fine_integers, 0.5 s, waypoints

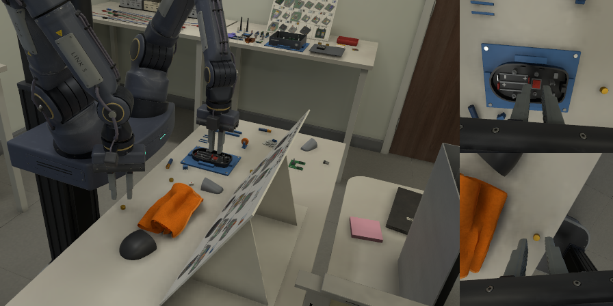R 251 -264 849, 0 0 -100, -86 -51 0, 24. L 360 46 847, 0 0 -100, 100 0 0, 15. Base. Camera 725 -910 1413, -28 83 -49, 93 36 7
25054,-26444,84855,27244,-15601,-55,2376,35984,4577,84743,22227,22192,11,1522,0,0,0

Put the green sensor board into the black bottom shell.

25044,-26469,84850,27239,-15598,-52,2376,37081,5007,86181,21387,22990,-44,1522,18,-15,-4
